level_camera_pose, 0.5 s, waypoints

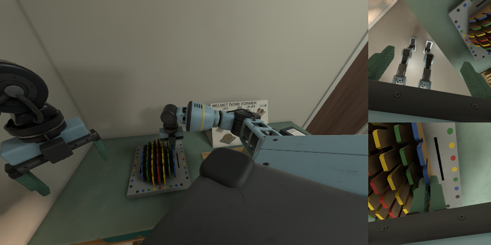R -62 478 466, 0 100 4, 99 0 16, 5. L -260 265 181, 0 100 0, 66 0 75, 110. Base. Head -49 34. Camera 623, 0 56 83, 100 0 0
R484620366500600504599500516005 L435566295500600500566500575110 B500500500 E500500

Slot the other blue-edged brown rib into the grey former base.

R485621365500600504599500516000
